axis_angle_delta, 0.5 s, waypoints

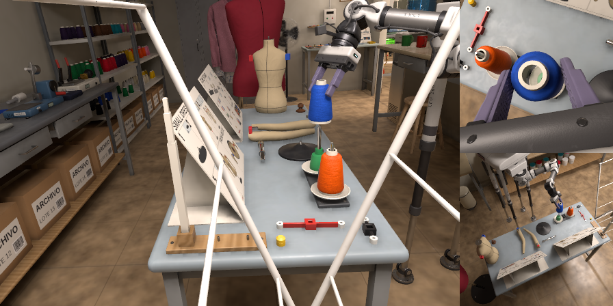R 743 53 264, 56 14 -82, 25 -97 1, 54. Base. Camera 1212 851 467, -22 -90 -38, -96 27 -8

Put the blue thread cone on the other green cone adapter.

position: -0.1 -0.2 -8.5; rotation: 0.98 -0.19 0.02 1.2; gripper: 4.4
base: 0.0 0.0 0.0
